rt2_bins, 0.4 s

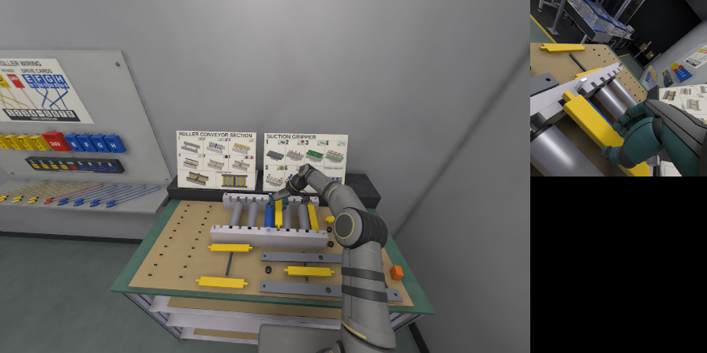R 573 137 127, 0 0 -100, -1 100 0, 25, tips 13 20 104, 17 58 105, 4 58 105. Base. Camera 28 164 715, 80 5 -60, 6 -100 0

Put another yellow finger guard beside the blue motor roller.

0 128 129 126 128 128 128 223 128 128 128 128 128 128 128 128 128 128 128 128
